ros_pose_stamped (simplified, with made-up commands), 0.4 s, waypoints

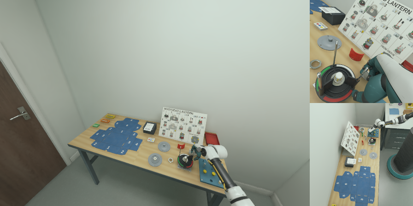R 518 -409 896, 9 26 -96, 99 -15 5, 28, tips 15 17 124, 15 76 125, 6 44 74, -10 40 66, -21 39 59. Base. Head -12 27. Camera 81 -24 1592, 87 -18 -45, -21 -98 0
pose: {position: {x: 0.5179, y: -0.4093, z: 0.8959}, orientation: {x: -0.750, y: -0.648, z: -0.120, w: 0.067}}
gripper: {position: 0.0277}
thumb: {thumb_x: 0.0150, thumb_y: 0.0175, thumb_z: 0.1242}
index: {index_x: 0.0149, index_y: 0.0764, index_z: 0.1255}
middle: {middle_x: 0.0064, middle_y: 0.0438, middle_z: 0.0740}
ring: {ring_x: -0.0098, ring_y: 0.0400, ring_z: 0.0662}
little: {little_x: -0.0213, little_y: 0.0393, little_z: 0.0594}
base: {forward: 0.0000, left: 0.0000, turn_left: 0.000}
head: {pan: -0.209, tilt: 0.471}

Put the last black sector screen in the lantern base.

pose: {position: {x: 0.5058, y: -0.4424, z: 0.9159}, orientation: {x: -0.854, y: -0.504, z: -0.121, w: 0.046}}
gripper: {position: 0.0275}
thumb: {thumb_x: 0.0153, thumb_y: 0.0178, thumb_z: 0.1241}
middle: {middle_x: 0.0064, middle_y: 0.0439, middle_z: 0.0740}
ring: {ring_x: -0.0099, ring_y: 0.0402, ring_z: 0.0663}
little: {little_x: -0.0216, little_y: 0.0392, little_z: 0.0590}
base: {forward: -0.0003, left: -0.0001, turn_left: 0.000}
